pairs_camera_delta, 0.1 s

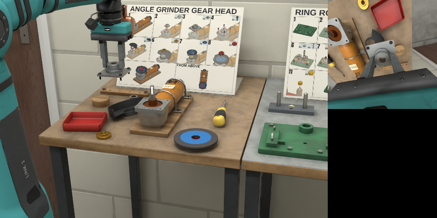R -148 -134 1337, 3 93 37, -95 -9 29, 41. Camera 532, -3 -93 -38

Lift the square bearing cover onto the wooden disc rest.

position x=-38 y=+13 z=+54 rotation rx=+0.3 ry=-0.1 rz=+0.3 grip=-10
